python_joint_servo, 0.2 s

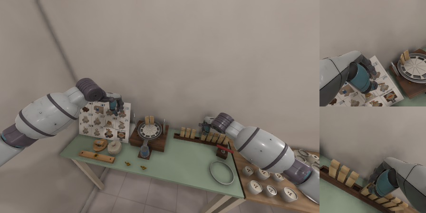R joints 51 49 -51 107 26 -70 56, 711 -254 107, 3 0 -100, 99 -11 3, 4, tips 21 45 154, 33 69 155, 9 70 155. L joints 51 58 -33 113 50 -75 32, 683 337 264, 0 0 -100, -99 10 0, 20, tips 21 -38 154, 33 -78 154, 9 -78 154. Torso joints 536. Base. Head 6 38. Camera 156 9 745, 78 8 -62, 11 -99 0
right.servo_j([0.894, 0.849, -0.887, 1.862, 0.460, -1.230, 0.979])
right.gripper.move(0.004)
right.move_thumb(0.021, 0.045, 0.154)
right.move_index(0.033, 0.069, 0.155)
right.move_middle(0.009, 0.070, 0.155)
left.servo_j([0.887, 1.018, -0.572, 1.975, 0.867, -1.312, 0.565])
left.gripper.move(0.020)
left.move_thumb(0.021, -0.038, 0.154)
left.move_index(0.033, -0.078, 0.154)
left.move_middle(0.009, -0.078, 0.154)
torso.move(0.536)
base.move(0.000, 0.000, 0.000)
head.move(0.106, 0.667)

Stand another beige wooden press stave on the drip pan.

right.servo_j([0.895, 0.850, -0.886, 1.864, 0.460, -1.232, 0.979])
right.gripper.move(0.000)
right.move_thumb(0.023, 0.066, 0.146)
right.move_index(0.031, 0.059, 0.151)
right.move_middle(0.008, 0.061, 0.150)
left.gripper.move(0.019)
